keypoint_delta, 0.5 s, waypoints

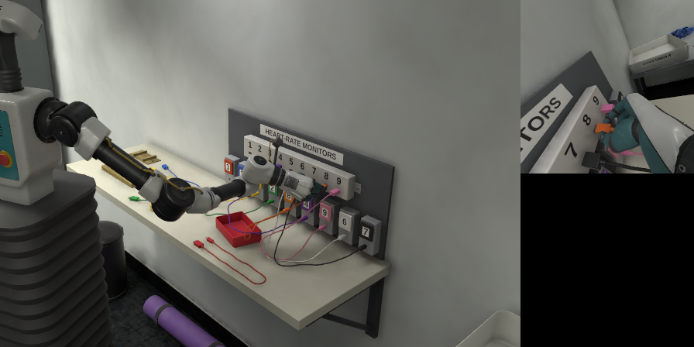R 199 769 1631, 69 45 56, 63 1 -78, 5, tips 14 33 124, 15 60 126, 7 45 62, -11 43 55, -22 42 50. Base. Camera 1829, 0 41 91, 100 -1 0

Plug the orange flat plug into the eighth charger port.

R504499509507499495500500501t507533485i507467483m500500501r500500500l501499501 B500500500
